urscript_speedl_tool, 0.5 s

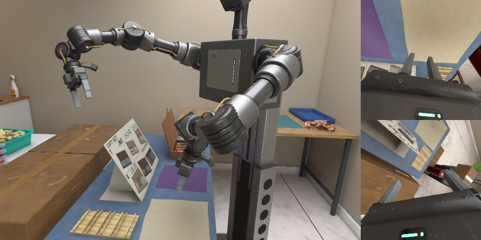R -392 182 924, 33 89 -32, 64 -45 -62, 110. L 7 504 828, -27 96 7, -26 0 -97, 34. Base. Camera 622, 0 27 96, 100 -1 0

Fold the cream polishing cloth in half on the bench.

speedl(in_tool([0.000, 0.000, 0.000, 0.00, 0.00, 0.00]), a=5) # right
rq_move(0) # right
speedl(in_tool([0.000, -0.001, 0.001, 0.00, 0.00, 0.00]), a=5) # left
rq_move(177) # left
set_base([0.001, 0.000, 0.445])
